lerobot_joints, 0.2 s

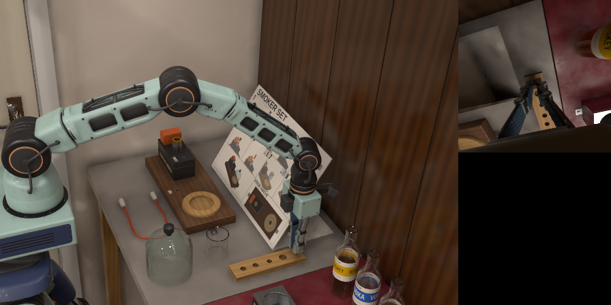R joints 13 64 -5 62 4 54 -19, 649 -176 50, 0 -2 -100, 3 -100 2, 11. Torso joints 409. Base. Camera -76 -1353 1261, 34 76 -56, 92 -38 3
{"j1.pos": 13.2, "j2.pos": 64.4, "j3.pos": -4.5, "j4.pos": 61.9, "j5.pos": 4.0, "j6.pos": 53.7, "j7.pos": -19.0, "grip.pos": 8, "t1.pos": 408.7, "forward.pos": 0.0, "left.pos": 0.0, "turn_left.pos": 0.0}

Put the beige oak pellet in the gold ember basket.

{"j1.pos": 13.1, "j2.pos": 62.4, "j3.pos": -4.6, "j4.pos": 63.0, "j5.pos": 3.9, "j6.pos": 54.5, "j7.pos": -19.0, "grip.pos": 6, "t1.pos": 408.8, "forward.pos": -0.1, "left.pos": 0.0, "turn_left.pos": 0.0}
